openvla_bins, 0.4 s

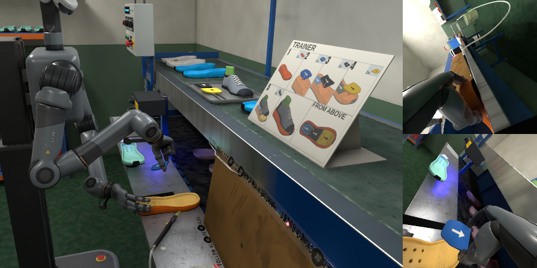R -134 111 1382, 26 90 34, 20 -40 90, 33, tips 17 11 124, 26 75 125, 6 45 64, -14 43 56. L -218 265 1406, 95 9 30, -27 -22 94, 83, tips 21 -16 124, 29 -104 124, 6 -127 120, -20 -124 114. Base. Camera 751, 2 -94 -33

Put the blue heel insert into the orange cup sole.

105 185 130 122 82 100 48 128 128 128 128 128 128 128 128 128 128 128 128 128 128 128 128 128 128 180 128 128 128 128 128 128 128 128 128 128 128 128 128 128 128
